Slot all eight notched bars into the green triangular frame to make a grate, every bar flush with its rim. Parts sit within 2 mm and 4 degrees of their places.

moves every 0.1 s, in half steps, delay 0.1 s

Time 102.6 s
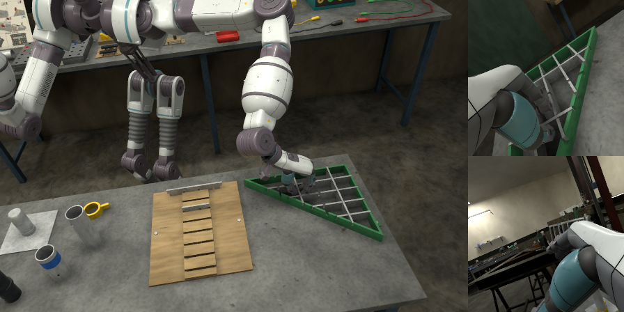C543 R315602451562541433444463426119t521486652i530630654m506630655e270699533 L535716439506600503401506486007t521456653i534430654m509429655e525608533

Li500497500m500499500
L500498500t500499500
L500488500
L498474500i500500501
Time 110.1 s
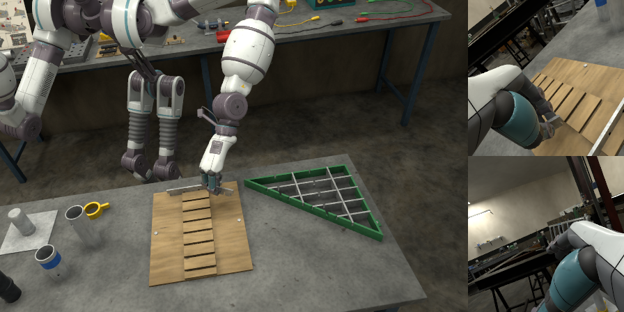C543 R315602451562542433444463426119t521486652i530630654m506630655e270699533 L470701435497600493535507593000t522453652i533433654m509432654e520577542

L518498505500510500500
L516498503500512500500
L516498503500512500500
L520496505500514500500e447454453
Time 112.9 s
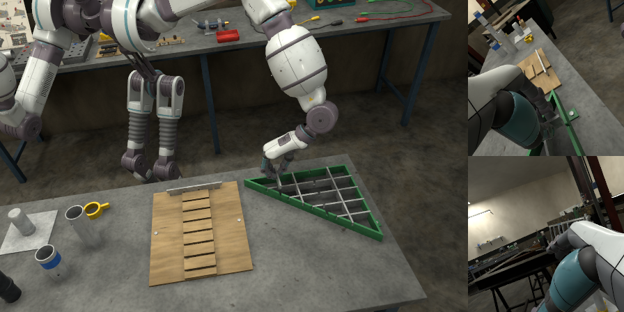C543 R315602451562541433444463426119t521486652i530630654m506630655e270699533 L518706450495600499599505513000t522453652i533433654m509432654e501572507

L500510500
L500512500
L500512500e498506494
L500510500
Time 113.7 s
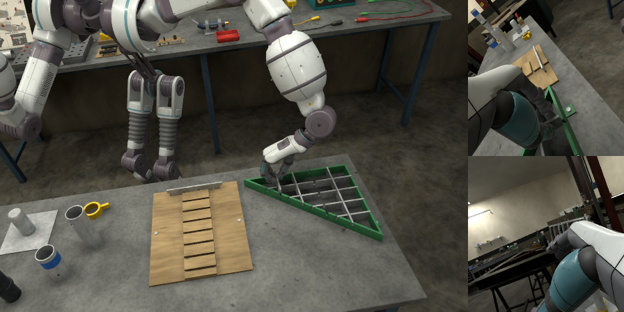C543 R314602451562541433444463426119t521486652i530630654m506630655e270699533 L518711450495600498599505513000t522453652i533433654m509432654e502575507

L500510500
L500510500
L500510500
L500512500
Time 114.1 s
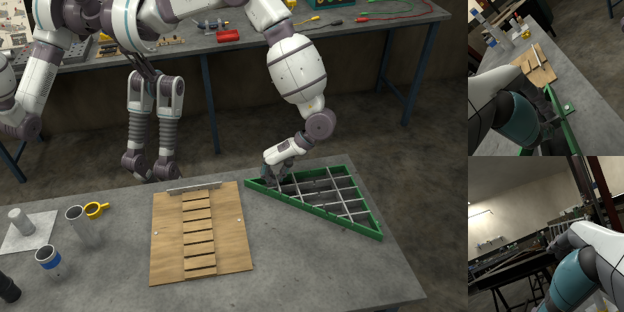C543 R315602451562541433444463426119t521486652i530630654m506630655e270699533 L518713450495600497599505513000t522453652i533433654m509432654e502576507

L500512502
L500512502
L498508500
L498504500
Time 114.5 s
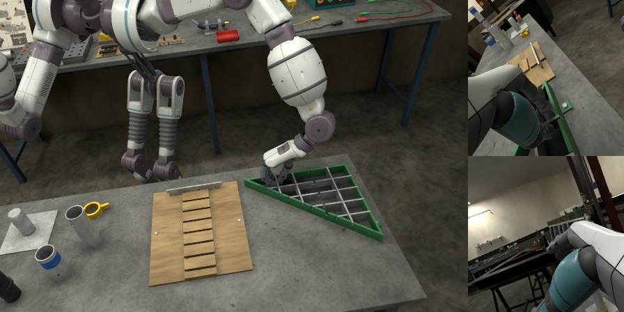C543 R315602451562541433444463426119t521486652i530630654m506630655e270699533 L518716450495600497599505513000t522453652i533433654m509432654e503578506

hold
L500502500
Lt501485495i499507497m499509496
Lt501490497i499505498m499506497
Lt500497499i500502499m500502499
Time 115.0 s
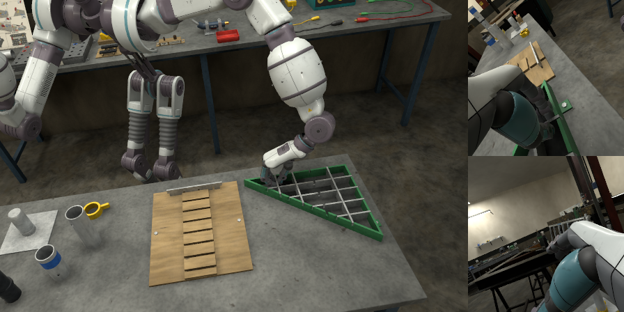C543 R314602451562541433444463426119t521486652i530630654m506630655e270699533 L518716450495600497599505513000t522453653i534432654m509432654e504579506

Lt500501500i499500500m500499500
Li500499500
Lm500499500
Lt500501500i500499500m500499500
Lt500503500i500496500m500496500
Lt500504500i500496500
Lt500502500i500496500
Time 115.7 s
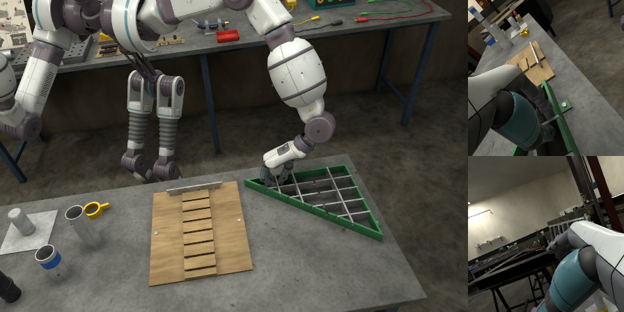C543 R315602451562541433444463426119t521486652i530630654m506630655e270699533 L518716450495600497599505513006t521456653i533430654m510430654e504579506

Lt501500500i500497500
L500498500t500498500
L500488500i500501500
L498474498500502500500
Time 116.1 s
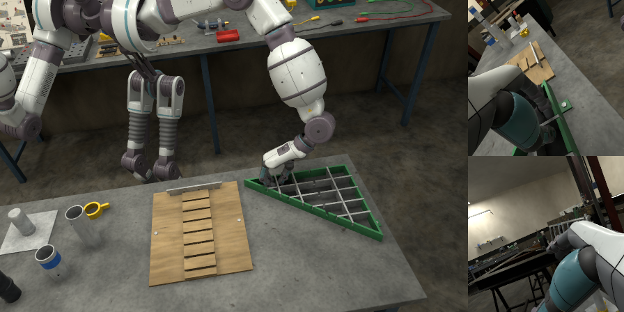C543 R315602451562541433444463426119t521486652i530630654m506630655e270699533 L518716450495600497599505513011t522457653i533426654m510427654e504579506

L494462492500508500500i500501500
L487460485500514500500t500501500i500499500m500499500
L477466475500522500500t500502500
L468474468500530500500
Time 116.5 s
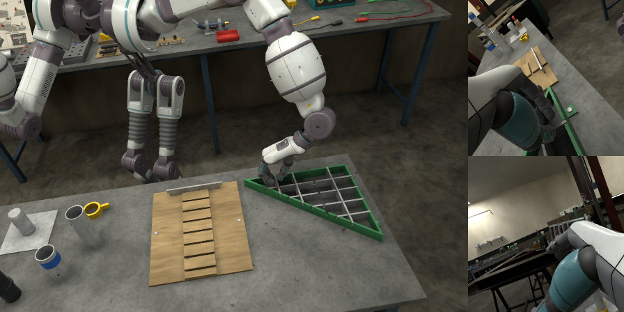C543 R315602451562541433444463426119t521486652i530630654m506630655e270699533 L517710449495600497600505508009t521456653i533427654m510427654e501575506

L460482466502536500500
L456486464502540502500e470506462
L452488468502542502500
L451488473500540502500
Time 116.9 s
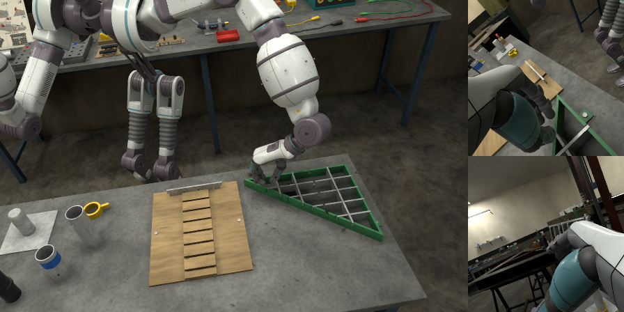C543 R315602451562542433444463426119t521486652i530630654m506630655e270699533 L509705442495600499598505483012t521458653i533426654m510426654e497574500

L447490479500540500500
L443492485502540500500
L441494487502540500500
L439494491502540502500
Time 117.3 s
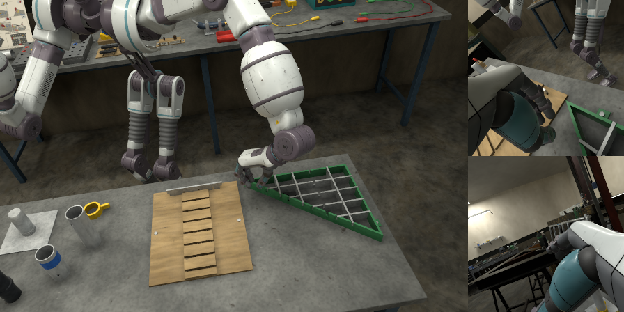C543 R315602451562541433444463426119t521486652i530630654m506630655e270699533 L499703438494600501589505455012t521458653i533426654m510426654e490574493

L436494495502540502500e452486468
L434496499502540500500
L430498504500540500500
L430498508500540500500
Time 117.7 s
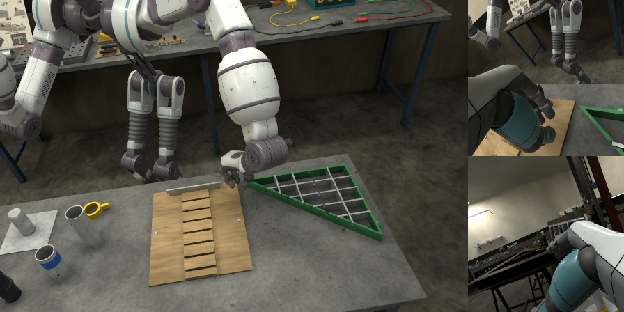C543 R315602451562542433444463426119t521486652i530630654m506630655e270699533 L486702437495600504573506432012t521458653i533426654m510426654e481572487

L429500514502540500500
L425502518502540500500e463482486
L421504522502540500500e488490497
L421506526502540500500e500496502
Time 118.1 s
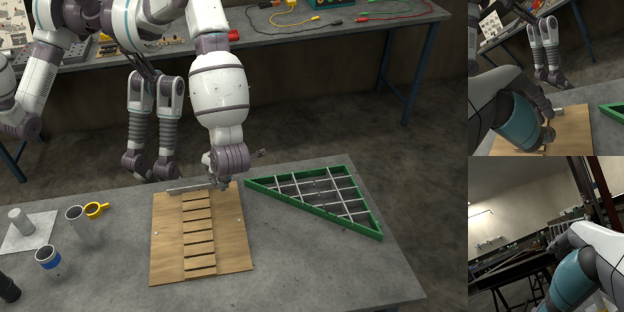C543 R315602451562541433444463426119t521486652i530630654m506630655e270699533 L471702439496600505550506414012t521458653i533426654m510426654e472567483

L425508528502538500500e500500500
L429512530502534502500e498504496
L437512525502528502500e494504494
L447514523502522500500e496508492
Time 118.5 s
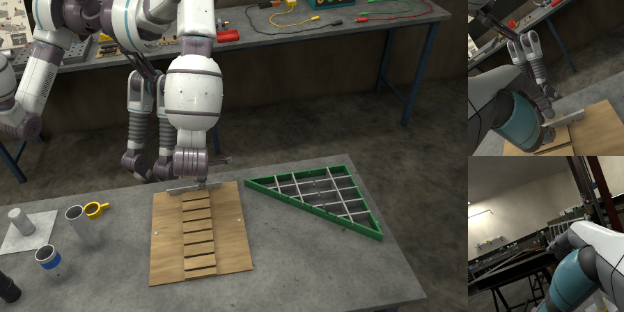C543 R315602451562541433444463426119t521486652i530630654m506630655e270699533 L455704445498600507525507403012t521458653i533426654m510426654e471567483

L463518516500516500500e504516494
L476516509500510502500e510518495
L490514507e508514498
L498504502500502500500
